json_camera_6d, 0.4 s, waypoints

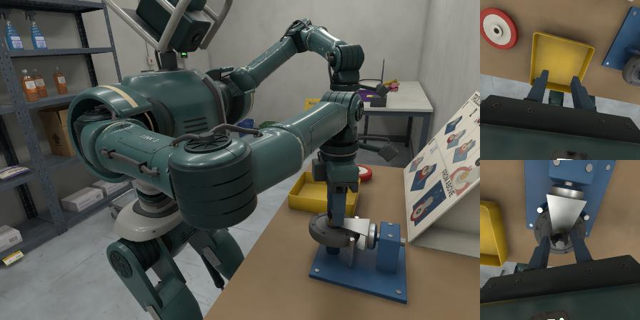R 191 106 577, 8 93 35, -8 36 -93, 38. L 266 -45 755, 7 93 36, -44 35 -82, 40. Base. Camera 419, -7 -93 -35
{"right": {"position": [0.191, 0.106, 0.577], "rotation": [0.994, -0.043, -0.099, -0.077, 0.360, -0.930], "gripper": 0.038}, "left": {"position": [0.266, -0.045, 0.755], "rotation": [0.895, 0.106, -0.434, -0.442, 0.354, -0.824], "gripper": 0.040}, "base": [0.000, 0.000, 0.000]}

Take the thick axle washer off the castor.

{"right": {"position": [0.191, 0.106, 0.577], "rotation": [0.994, -0.041, -0.102, -0.080, 0.360, -0.930], "gripper": 0.002}, "left": {"position": [0.266, -0.045, 0.755], "rotation": [0.894, 0.097, -0.438, -0.442, 0.348, -0.827], "gripper": 0.041}, "base": [0.000, 0.000, 0.000]}
